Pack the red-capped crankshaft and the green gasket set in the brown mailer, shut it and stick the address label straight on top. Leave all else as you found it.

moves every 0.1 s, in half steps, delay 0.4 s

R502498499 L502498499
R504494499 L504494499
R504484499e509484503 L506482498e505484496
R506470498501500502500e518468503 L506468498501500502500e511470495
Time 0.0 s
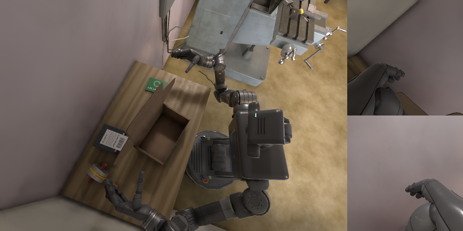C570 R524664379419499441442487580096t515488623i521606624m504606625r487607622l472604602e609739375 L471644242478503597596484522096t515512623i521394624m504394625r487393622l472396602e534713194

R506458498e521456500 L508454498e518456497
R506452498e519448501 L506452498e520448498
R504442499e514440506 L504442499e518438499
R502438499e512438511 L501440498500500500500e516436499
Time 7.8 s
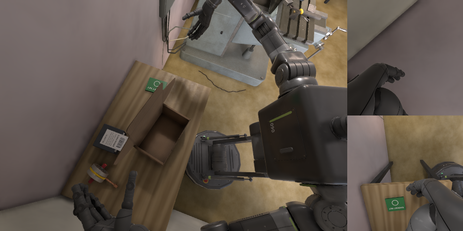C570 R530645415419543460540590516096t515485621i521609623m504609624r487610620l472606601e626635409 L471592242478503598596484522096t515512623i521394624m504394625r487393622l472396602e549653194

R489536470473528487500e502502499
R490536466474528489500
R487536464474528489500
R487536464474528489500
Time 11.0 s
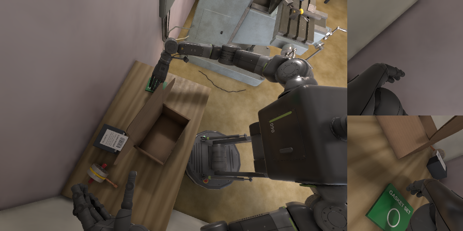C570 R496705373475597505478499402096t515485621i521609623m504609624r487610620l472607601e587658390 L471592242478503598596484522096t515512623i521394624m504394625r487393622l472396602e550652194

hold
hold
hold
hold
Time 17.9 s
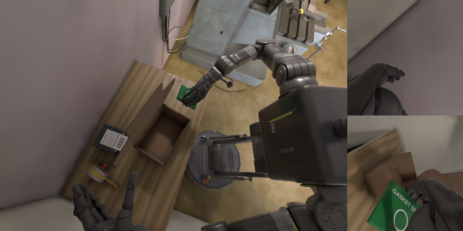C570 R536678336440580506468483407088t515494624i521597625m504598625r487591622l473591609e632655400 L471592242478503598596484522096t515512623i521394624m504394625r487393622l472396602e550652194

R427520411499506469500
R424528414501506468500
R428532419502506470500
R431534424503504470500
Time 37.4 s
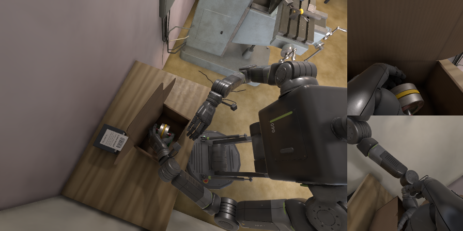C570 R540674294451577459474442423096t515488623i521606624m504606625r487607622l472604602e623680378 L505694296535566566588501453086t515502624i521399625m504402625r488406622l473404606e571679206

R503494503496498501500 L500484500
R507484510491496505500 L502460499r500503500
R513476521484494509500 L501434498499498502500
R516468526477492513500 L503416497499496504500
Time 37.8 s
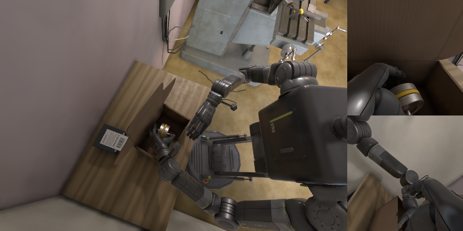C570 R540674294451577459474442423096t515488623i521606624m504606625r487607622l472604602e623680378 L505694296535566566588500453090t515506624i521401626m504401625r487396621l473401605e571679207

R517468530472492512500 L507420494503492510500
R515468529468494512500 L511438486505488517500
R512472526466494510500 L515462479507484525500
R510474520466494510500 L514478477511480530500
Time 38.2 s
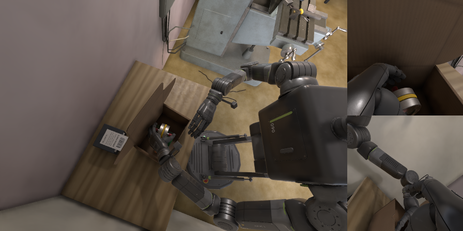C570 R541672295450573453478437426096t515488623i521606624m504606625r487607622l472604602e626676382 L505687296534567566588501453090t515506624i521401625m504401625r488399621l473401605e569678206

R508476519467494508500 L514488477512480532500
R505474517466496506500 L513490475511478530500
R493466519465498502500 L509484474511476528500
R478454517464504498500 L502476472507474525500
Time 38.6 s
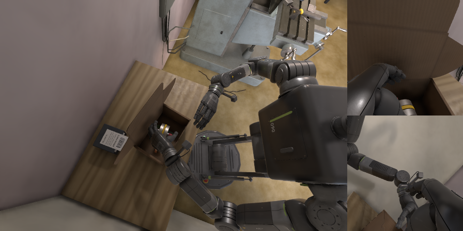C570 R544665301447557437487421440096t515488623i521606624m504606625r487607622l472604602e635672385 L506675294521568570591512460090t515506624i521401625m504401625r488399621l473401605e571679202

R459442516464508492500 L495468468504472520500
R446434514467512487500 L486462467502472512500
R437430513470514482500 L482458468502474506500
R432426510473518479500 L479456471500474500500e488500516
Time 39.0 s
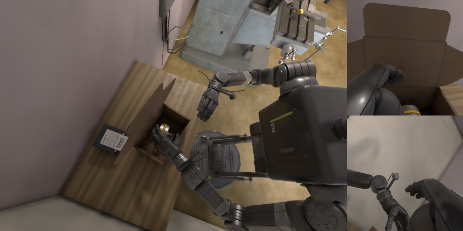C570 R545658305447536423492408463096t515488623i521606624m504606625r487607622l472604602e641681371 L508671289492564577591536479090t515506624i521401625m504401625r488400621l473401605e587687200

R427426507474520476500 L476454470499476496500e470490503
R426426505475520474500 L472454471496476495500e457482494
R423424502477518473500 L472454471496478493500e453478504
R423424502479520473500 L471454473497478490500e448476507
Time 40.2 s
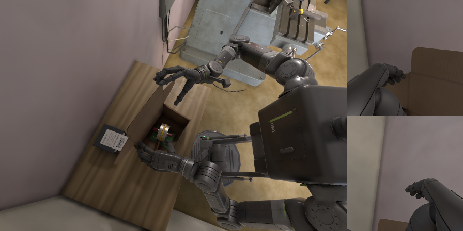C570 R505617311432523430449417522096t515488623i521606624m504606625r487607622l472604602e595650398 L494647272462568562592534520090t515506624i521401625m504401625r488400621l473401605e572680205

R427484486490516466500 L457488490502504485500
R428500484492516465500 L454498493504508484500
R432518476494514464500 L450512500506516486500
R436538473495510462500 L447524505508524485500
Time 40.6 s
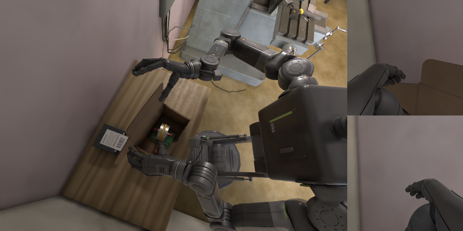C570 R489608311430531436436433538096t515488623i521606624m504606625r487607622l472604602e577640394 L486641268463572558593526527090t515506624i521401625m504401625r488400621l473401605e561671205

R439554470497508461500 L445534510509528483500
R441558472497508463500e457486448 L446536514509530483500e473464493
R451550475499508469500 L453530512509526487500e473460487
R465536481499506477500 L466522506506518492500
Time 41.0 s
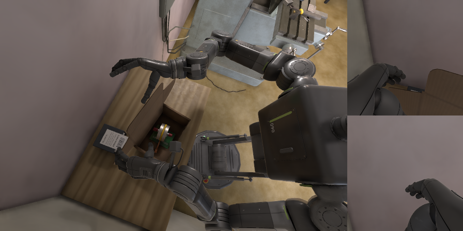C570 R474609308433544440426453549096t515488623i521606624m504606625r487607622l472604602e563635384 L477641267475575562597515521090t515506624i521401625m504401625r488400621l473401605e555665206

R482520489500502487500 L482512503505510494500
R495506497
L502498501500502500500
hold
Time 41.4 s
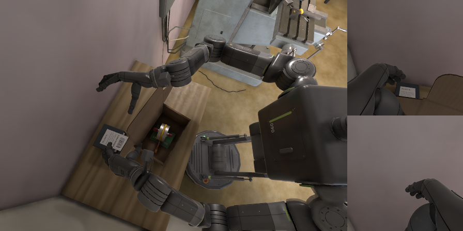C570 R462621303443559442420475554096t515488623i521606624m504606625r487607622l472604602e554632373 L467648270497572569600502502090t515506624i521401625m504401625r488400621l473401605e550659205

R502498499
hold
hold
L502500499
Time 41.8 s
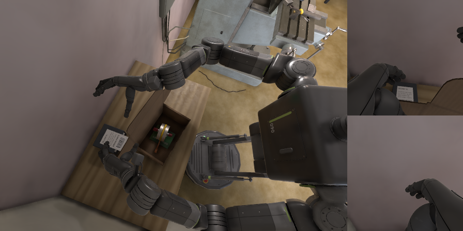C570 R459624301446562443419479554096t515488623i521606624m504606625r487607622l472604602e553632371 L464650271502571571600500497090t515506624i521401625m504401625r488400621l473401605e549657206

L502500499
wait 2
R510506497498502499500 L508514512
R519516492 L514528525
R533518484 L517530528502500499500e512518505
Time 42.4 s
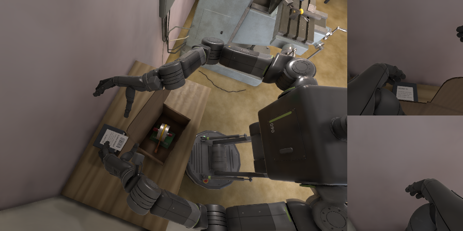C570 R459624301446562443419479554096t515488623i521606624m504606625r487607622l472604602e553632371 L464650271502571570600500497090t515506624i521401625m504401625r488400621l473401605e549657206

R541512477 L511518517e507508496
R548506473 L506510507e502502493
R549502469
R549502469 L502498499
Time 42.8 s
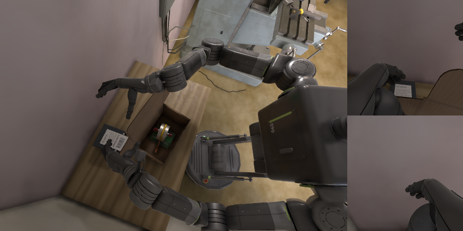C570 R461626300446561443419480556096t515488623i521606624m504606625r487607622l472604602e553633371 L466654274502571570600500497090t515506624i521401625m504401625r488400621l473401605e550659207

R547502469t501500500
R548508471e500508494
R545514470502498499500t501499500e501506496
R541524469508494498500
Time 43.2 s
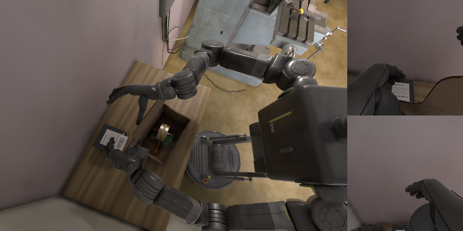C570 R470628295445561443419480556096t515488623i521606624m504606625r487607622l472604602e554636371 L467656276502571571600500497090t515506624i521401625m504401625r488400621l473401605e551660206

R535532469511490497500t500495499
R527542471513486496500t499492497 Lt503496501
R519548473515484495500t497489496 Lt504494502
R508554479515484495500t496489496 Lt505493502
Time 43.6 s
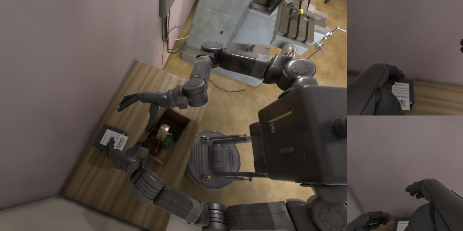C570 R479630290446562443419480555096t516493624i521606624m504606625r487607622l472604602e554637370 L467656276502571571600500497092t513508623i521401625m504401625r488400621l473401605e551660206

R502556485516484497500t494489495 L498496501t505492503
R492554494516484497500t493490496e504504507 L496496495498498501500t505492502
R482550501518484497500t492492496e503496510 L497498489496496501500t504493502
R473538508514486498500t491495498 L495500483494494500500
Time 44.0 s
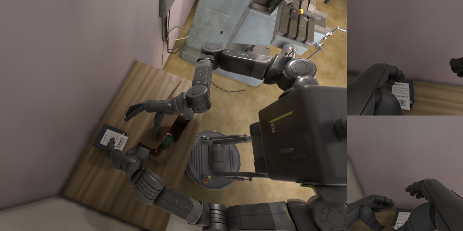C570 R484637285452568444414477546096t520492624i521606624m504606625r487607622l472604602e554639369 L467657276502571571600500497094t513510623i521401625m504401625r488400621l473401605e551660206

R472528512512488498500t491500500 L494500481493492498500
R477518513508492500500t491504501 L496502487493494498500t499502499
R486510508t492505501 L498500494t498504499
R492506507t493507502 L501498498t498505499
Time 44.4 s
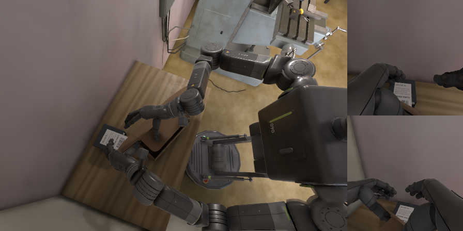C570 R482647283460575447409476534096t519480620i521606624m504606625r487607622l472604602e555640370 L466657274500572570600501499086t517502625i521401625m504401625r488400621l473401605e551660206

R497504503502500501500t494507502
R499498504t495507502 L501498498500498500500
R499486504501502502500t496507502
R493464512495508504500t497507502 L501500496496496501500
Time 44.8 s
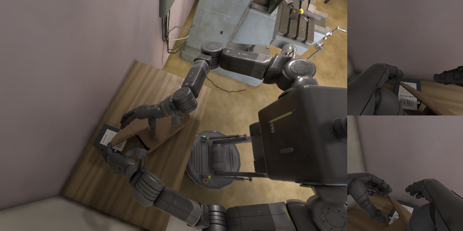C570 R478651285464577448407476529096t514482621i521606624m504606625r487607622l472604602e555639371 L465657272499574567600500502087t516503625i521401625m504401625r488400621l473401605e551659205

R490442522489512505500 L500500494494494500500
R485430540485514505500t499504501e503478518 L499502490492492500500
R484432559485514505500t501502501e512476532 L498500488494492500500
R482452587488508502500t502500500e528480552 L501504489494494500500
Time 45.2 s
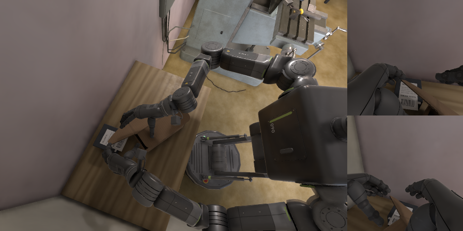C570 R477649285463577448408476530096t512487622i521606624m504606625r487607622l472604602e555639371 L465657271498574567600500503090t516506625i521401625m504401625r488400621l473401605e551659205

R482478606492500500500t503499500e545486566 L502504493494496500500
R484500620495496497500t503498500e558490575 L501504496494496500500
R496512618496494499500t503497499e565492572 L501502498496496499500
R516532610495494497500e575500569 L501504498498496501500
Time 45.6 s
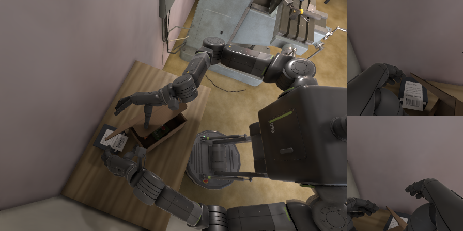C570 R474637294456571445412477541096t511492624i521606624m504606625r487607622l472604602e556635374 L464658269495577563600500508090t516506625i521401625m504401625r488400621l473401605e551659204

R536546598496494499500e583502567 L503502497498496501500
R551560587497494497500e590502563
R556566581497494497500e590496557 L503502497498498499500
R558568581495494497500e593486552 L501500498498498501500
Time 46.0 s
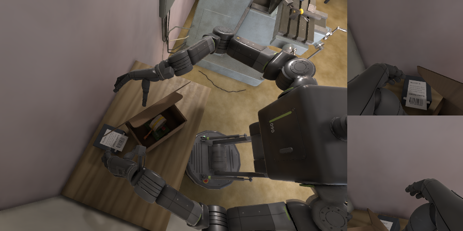C570 R472637318459569441410479539096t515490623i521606624m504606625r487607622l472604602e566633388 L464660268494580560599500511090t516506625i521401625m504401625r488400621l473401605e551659204

R556570577495494497500 L501504498496498501500
R556566577497494497500 L503502497498498501500
R553562572498494499500 L503502497498498499500
R542546556 L503502497
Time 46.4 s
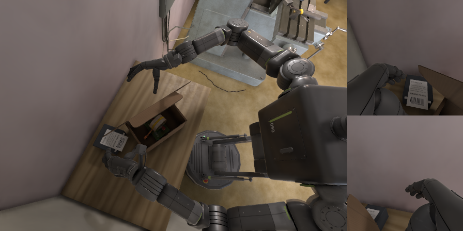C570 R481650336462568437408482536096t515488623i521606624m504606625r487607622l472604602e584633401 L464660268493581559599500513090t516506625i521401625m504401625r488400621l473401605e551659204

R528530538498498499500
R513512515
R505504503
hold
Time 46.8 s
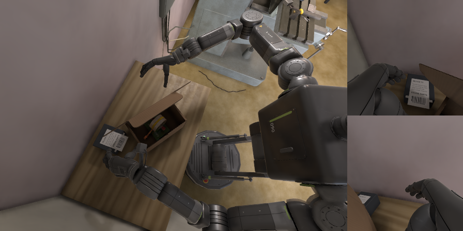C570 R492663351466567434407484532096t515488623i521606624m504606625r487607622l472604602e600628408 L464661268492582557599500514090t516506625i521401625m504401625r488400621l473401605e551659204

hold
hold
hold
hold
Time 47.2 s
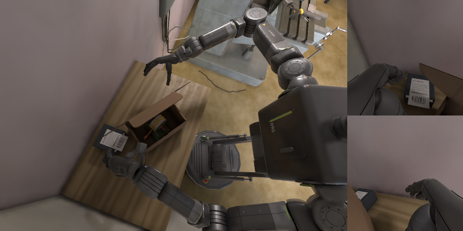C570 R494666355467567433406485532096t515488623i521606624m504606625r487607622l472604602e605626410 L464662268492582557599500514090t516506625i521401625m504401625r488400621l473401605e551659204

R503496495
hold
hold
hold
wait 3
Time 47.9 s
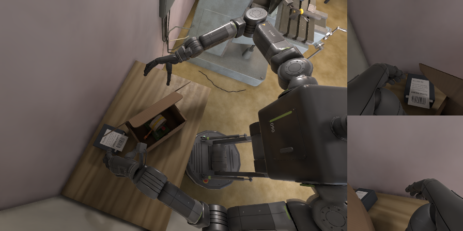C570 R495666354467567433406485532096t515488623i521606624m504606625r487607622l472604602e605626410 L464662268492582557599500514090t516506625i521401625m504401625r488400621l473401605e551659204

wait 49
L507510510499508504500
L513524523498516507500
L522540539497526509500
L526546546495532512500
L528554550495534512500
L526556546497532511500
R501496498 L520556534498522507500
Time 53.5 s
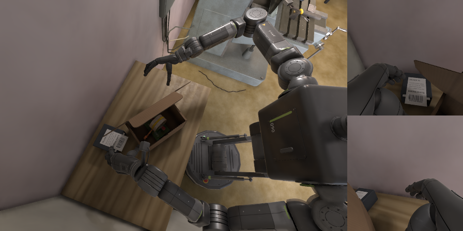C570 R495666354467567433406485532096t515488623i521606624m504606625r487607622l472604602e605626410 L465665271493582557600503507090t516506625i521401625m504401625r488400621l473401605e552661204

L511552517499512504500
L506554507
L508550500501500502500
L517534489500494500500
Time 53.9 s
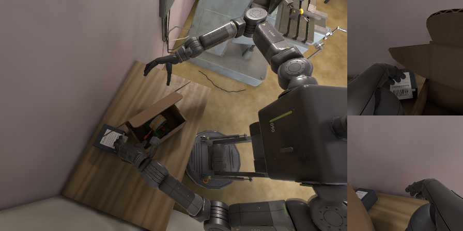C570 R495666354467567433406485532096t515488623i521606624m504606625r487607622l472604602e605626410 L471676281500584555598511484090t516506625i521401625m504401625r488400621l473401605e555665206

L527516477500490500500
L534504473500486500500
L536500473500486500500
L536500473500486500500t499501499
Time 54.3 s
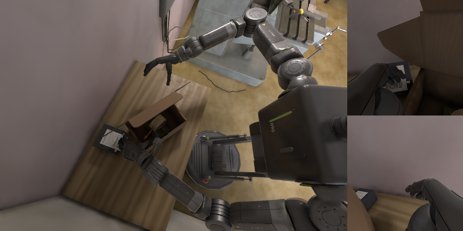C570 R495666354467567433406485532096t515488623i521606624m504606625r487607622l472604602e605626410 L472687283500584555598512482090t516506625i521401625m504401625r488400621l473401605e558668207

L535498471500486500500
L535498471500486500500
L535498471500486500500t498502499
L536498473500488500500
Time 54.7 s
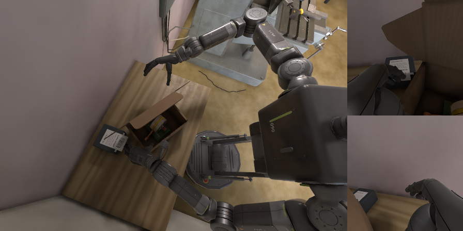C570 R495666354467567433406485532096t515488623i521606624m504606625r487607622l472604602e605626410 L478688278495584554599512491089t516505625i521401625m504401625r488400621l473401605e564673203

L536498473500488500500
L536498473500486500500t498502500
L536498473500486500500e532514482
L534498475500488500500
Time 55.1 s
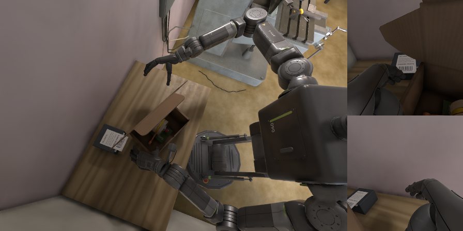C570 R495666354467567433406485532096t515488623i521606624m504606625r487607622l472604602e605626410 L485688272490584553599512501089t516505624i521401625m504401625r488400621l473401605e571678200

L530500476500490500500
L519500486
L508498491
L501498498500500500500
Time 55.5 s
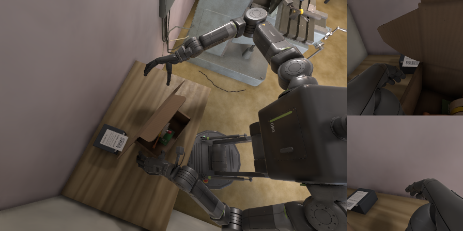C570 R495666354467567433406485532096t515488623i521606624m504606625r487607622l472604602e605626410 L492688267484584552599512510090t515506624i521401625m504401625r488400621l473401605e578681197

hold
hold
hold
hold
hold
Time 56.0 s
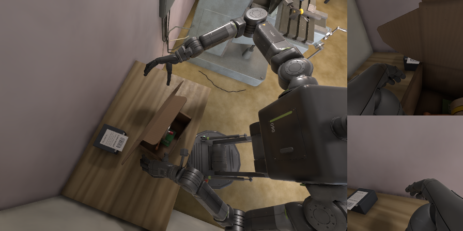C570 R495666354467567433406485532096t515488623i521606624m504606625r487607622l472604602e605626410 L495688265483584551598512514090t514506624i521401625m504401625r488400621l473401605e582683195

hold
Lt500501500
Lt500501500
R502490491 L499486498t501500500
R499472475501502502500 L495464497t500499500
R494456458501504502500 L491438497502502501500
R490446445501506502500 L488424495504504499500
R486438433501508502500 L486416489507506496500
R481428422501508502500 L483406486511508495500
R478424413501510502500 L482400482513510494500
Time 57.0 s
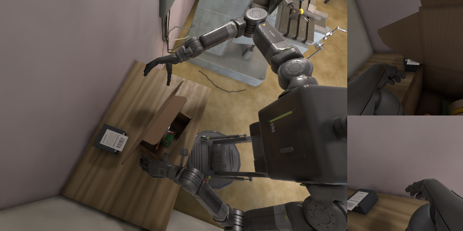C570 R495664353466567433407485532096t515488623i521606624m504606625r487607622l472604602e604626409 L494686265483584551598512514090t515506624i521401625m504401625r488400621l473401605e580682195

R477424409499510504500e420520461 L480398481515512493500
R476426407499510504500e413514455 L478402482515512493500
R480430406501510504500 L476414488515512493500
R486442404501510502500 L472434498513510494500
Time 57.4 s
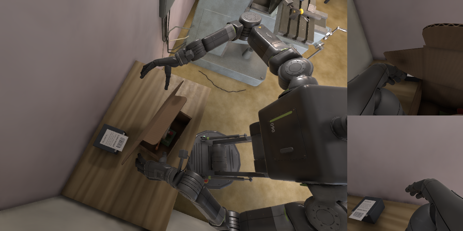C570 R491652340462566435409484537096t515488623i521606624m504606625r487607622l472604602e597630407 L491669264486582556599509511090t515506624i521401625m504401625r488400621l473401605e571676195

R494456402499510502500 L464462511510508497500
R498468402499510504500 L458486521508506498500
R504476401501510504500e425506424 L454504528506506498500
R505482407501510504500e431502424 L453512533506504498500
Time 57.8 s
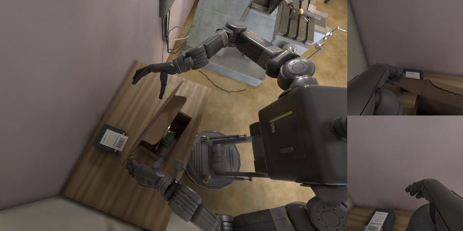C570 R486638322456565438412482543096t515488623i521606624m504606625r487607622l472604602e580634398 L487650261495576564600504503090t515506624i521401625m504401625r488400621l473401605e561667194

R508488414499508502500e443502427 L458518535506504498500
R509498433499506502500e461508439 L470522540
R510506457e480510462 L482526543
R502510485e494504487 L488526543e496500520
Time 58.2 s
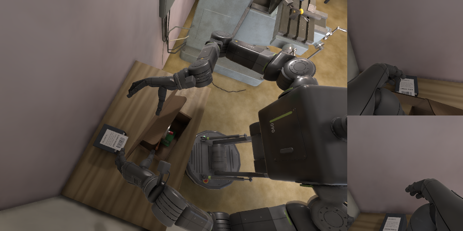C570 R485631303450564441416480550096t515488623i521606624m504606625r487607622l472604602e564636383 L479646265501573569600501498090t515506624i521401625m504401625r488400621l473401605e555662199

R484504509502498499500e501496504 L480516539e486486510
R466494520504496499500 L469502534e476468505
R456494526506494498500 L461500529e473460506
R458504521510492497500 L459504525t501499500e476464509
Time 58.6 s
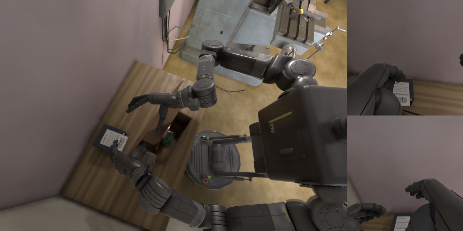C570 R486630289447563444418479554096t515488623i521606624m504606625r487607622l472604602e555637371 L472650273503571571600500496090t515506624i521401625m504401625r488400621l473401605e552661206

R466520512511488497500t499499500 L465506521e482474518
R482536501514486498500 L475510516t502496501e489486520
R492544494514486498500 L488510510
R499550490514488498500t496499499 L497512503t502493502
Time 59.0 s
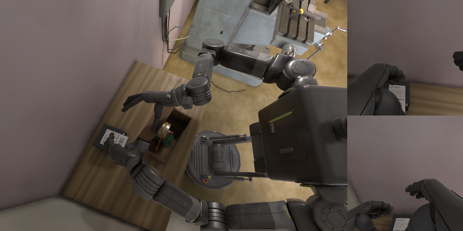C570 R480630292449565444417478551096t516488623i521606624m504606625r487607622l472604602e555636373 L466653280503571570600500496091t514507624i521401625m504401625r488400621l473401605e548656207

R497552490514488498500 L499510498t502492502
R494548493514488498500t493500499 L502508491500498500500t501492502
R491538498512490498500t493501500 L507502481498496501500
R494528500508492500500t492502500 L512500471494494500500
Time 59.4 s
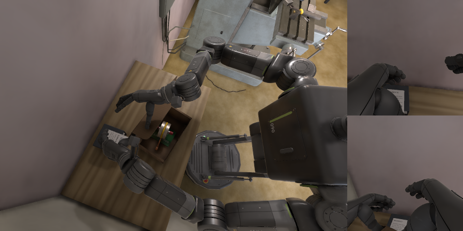C570 R475636293455570445412476542096t519488623i521606624m504606625r487607622l472604602e556635374 L461655283503571571600500496094t514510623i521401625m504401625r488400621l473401605e546652210

R496520501506494500500t492504500 L514500469492492500500t500501500
R496516501506496500500t493505500 L513500473494492500500t500503499
R496514501504498501500t494505501 L509500481496494499500t499504499
R498512501502498501500t494505501 L505498490
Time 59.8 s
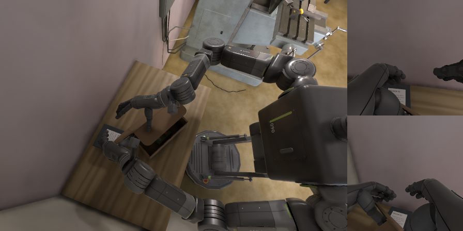C570 R474645292461576448409475533096t518485622i521606624m504606625r487607622l472604602e556637374 L460657282502571570600500497086t516502625i521401625m504401625r488400621l473401605e547654209

R498510501
R501506502t496504500
R504500501t497504500
R510492497499502502500 L503498495498500501500
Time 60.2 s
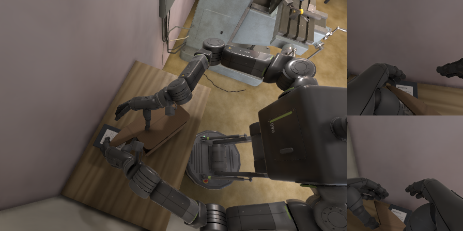C570 R473648292463578449408475529096t512490623i521606624m504606625r487607622l472604602e556637374 L463657276499574567600500502089t515505625i521401625m504401625r488400621l473401605e548655205

R517478495497506503500t496503500 L508498491496498501500
R530462497490512503500e502496506 L512498484496494499500
R543442504485516505500t500499500e506492513 L520498475494492500500
R541440532483516505500t503499500e517492530 L523498472491492498500
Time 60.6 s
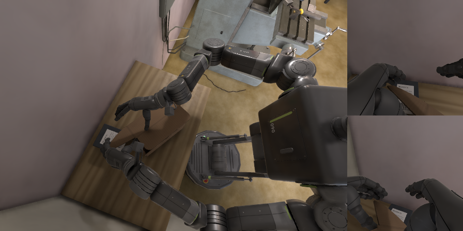C570 R473649292464578449407475528096t513490623i521606624m504606625r487607622l472604602e556637374 L463657276499574567600500502089t515505624i521401625m504401625r488400621l473401605e548655205

R519458571486508502500t505499500e540492557 L520500475492492500500
R500486604491500498500t505497501e558488575 L514502483494494500500
R492502621495496497500t503495500e572486581 L511500488496496499500
R505516620495494497500e580488578 L510502493496498499500
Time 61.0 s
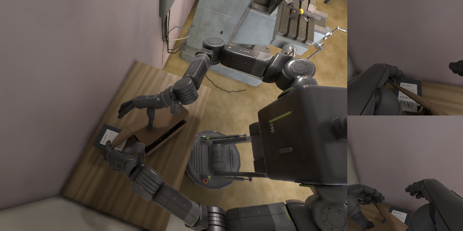C570 R477642292459574447410476536096t509493623i521606624m504606625r487607622l472604602e557636375 L464657273496576564600500506089t515505624i521401625m504401625r488399621l473401605e549656203

R522530608495494497500e589490574 L508500493496498499500
R540546599495494497500 L508502493498498499500
R550554589498494499500 L508498493498498501500
R555560588498494499500 L509502495
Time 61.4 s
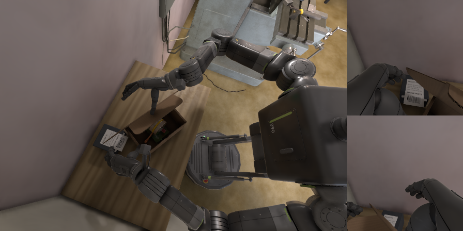C570 R479638313457570443411478540096t515488623i521606624m504606625r487607622l472604602e571634392 L467658269494580560599500510089t515505624i521401625m504401625r488399621l473401605e551657199

R557560585497494497500 L507502496498498501500
R556560583497494497500 L507502496
R554558582497494497500 L507502496
R547552574498494499500 L507500496500498500500
